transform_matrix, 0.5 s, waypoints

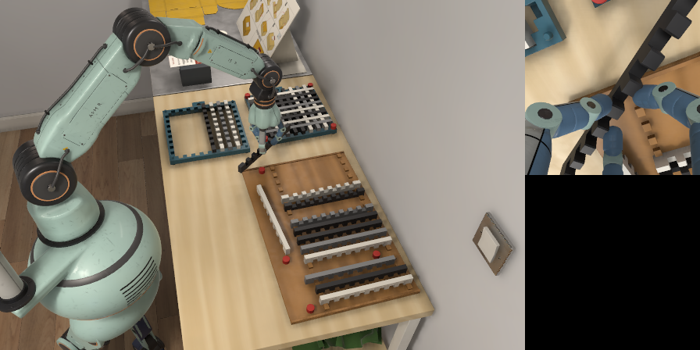R -283 -522 87, 0 0 -100, -99 11 0, 27, tips 0 -9 145, 23 14 145, -24 14 146. Base. Camera -852 399 1073, 37 -59 -72, -85 -53 0
matrix: -0.113 -0.994 -0.004 -0.283 -0.994 0.113 0.001 -0.522 0.000 0.004 -1.000 0.087; gripper: 0.027; thumb: 0.000 -0.009 0.145; index: 0.023 0.014 0.145; middle: -0.024 0.014 0.146
base: 0.000 0.000 0.000

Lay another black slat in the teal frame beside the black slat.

matrix: 0.469 -0.883 0.006 -0.109 -0.883 -0.469 0.002 -0.526 0.001 -0.006 -1.000 0.085; gripper: 0.012; thumb: 0.000 -0.001 0.141; index: 0.020 0.008 0.144; middle: -0.021 0.008 0.144
